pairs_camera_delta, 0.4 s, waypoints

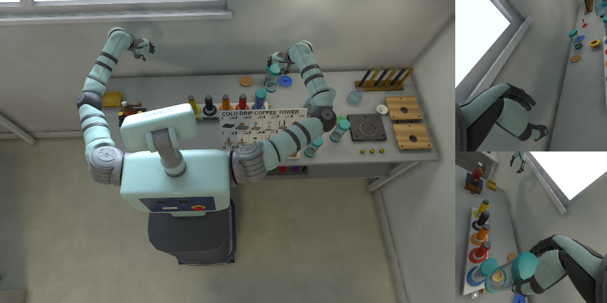R 213 -368 1302, 1 40 92, -66 -69 31, 53, tips 13 6 105, 17 71 106, 4 72 105. L -370 -448 1353, 1 40 92, -53 78 -33, 40, tips 13 -13 105, 18 -66 105, 4 -65 105. Base. Camera 1419, -1 -40 -92

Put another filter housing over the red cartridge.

R: position x=-119 y=+16 z=+27 rotation rx=-0.3 ry=-9.5 rz=-21.4 grip=-15 thumb thumb_x=+1 thumb_y=+16 thumb_z=-1 index index_x=+0 index_y=-9 index_z=+0 middle middle_x=+0 middle_y=-6 middle_z=-1 | L: position x=+0 y=+0 z=+0 rotation rx=+0.1 ry=+0.0 rz=+0.0 grip=+1 thumb thumb_x=+0 thumb_y=+0 thumb_z=+0 index index_x=+0 index_y=+0 index_z=+1 middle middle_x=+0 middle_y=+0 middle_z=+0 | base forward=+0 left=+0 turn_left=+0.0
